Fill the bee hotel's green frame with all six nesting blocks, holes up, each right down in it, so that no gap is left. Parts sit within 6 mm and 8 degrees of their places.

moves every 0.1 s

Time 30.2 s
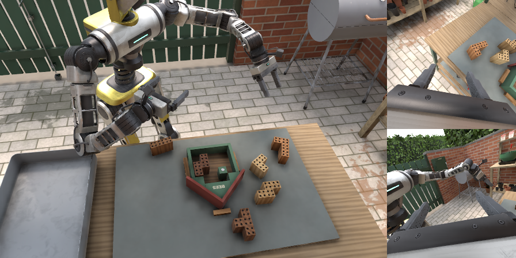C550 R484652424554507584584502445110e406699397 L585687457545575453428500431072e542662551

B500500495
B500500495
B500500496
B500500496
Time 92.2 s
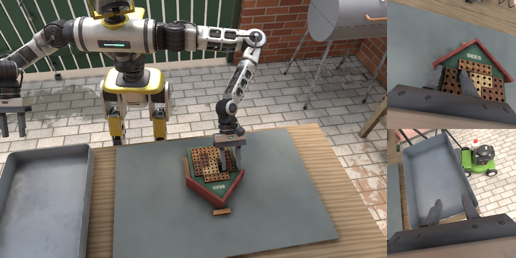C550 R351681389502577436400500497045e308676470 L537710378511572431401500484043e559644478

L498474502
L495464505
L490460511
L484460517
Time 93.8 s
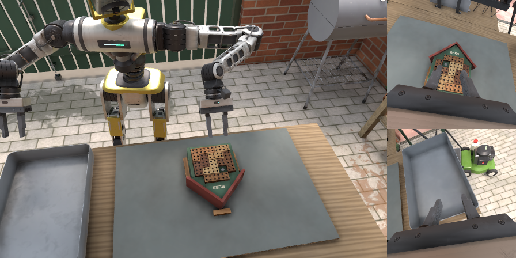C550 R351681389502577436400500497045e308676470 L524682393511572431401500484043e558647490

hold
hold
hold
hold
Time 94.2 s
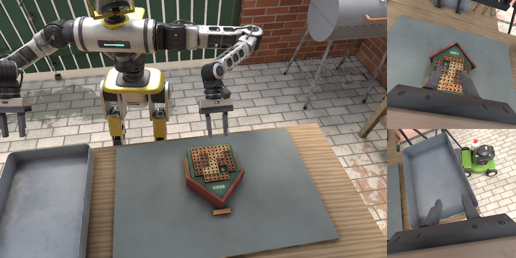C550 R351681389502577436400500497045e308676470 L524682393511572431401500484043e558647490

done
